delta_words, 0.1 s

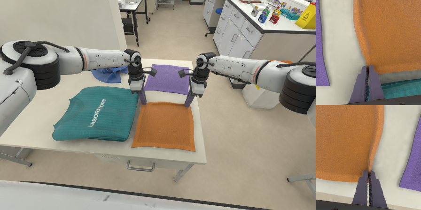R 162 529 427, -11 99 -4, 8 5 100, 5. L -78 529 445, 11 99 -6, -7 -5 -100, 5. Base. Head 6 52. Camera 1365, 0 78 62, 100 0 0

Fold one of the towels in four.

R right 1 down 1 near 1 tipright 1 open 1 L left 1 down 1 near 1 tipaway 0 open 2 B500500500
